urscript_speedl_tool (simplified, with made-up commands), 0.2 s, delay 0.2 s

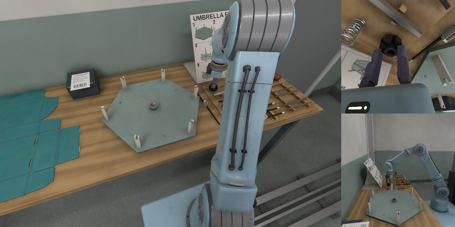R 195 470 588, 0 100 0, -38 0 -93, 29. Base. Camera 1267, 0 75 66, 100 0 0

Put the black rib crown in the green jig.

speedl(in_tool([0.000, 0.000, 0.000, -0.04, 0.02, 0.00]), a=5)
rq_move(255)
set_base([0.000, 0.000, 0.00])
